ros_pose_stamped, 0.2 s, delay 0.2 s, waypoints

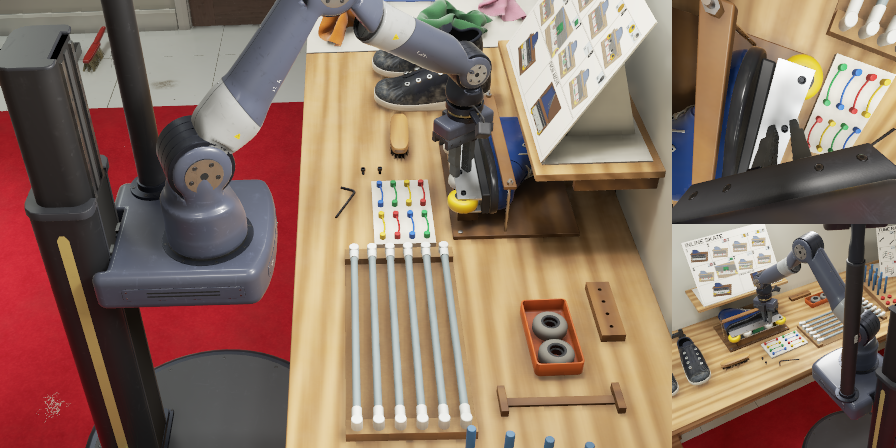R 532 181 93, 0 0 -100, -83 -56 1, 19. Base. Camera 326 -1271 1144, -2 78 -63, 100 0 -4
pose: {position: {x: 0.5324, y: 0.1811, z: 0.0929}, orientation: {x: 0.882, y: -0.470, z: -0.001, w: 0.003}}
gripper: {position: 0.0186}
base: {forward: 0.0000, left: 0.0000, turn_left: 0.000}

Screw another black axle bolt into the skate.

pose: {position: {x: 0.5111, y: 0.1975, z: 0.1162}, orientation: {x: 0.912, y: -0.409, z: -0.001, w: 0.004}}
base: {forward: 0.0000, left: -0.0002, turn_left: 0.000}
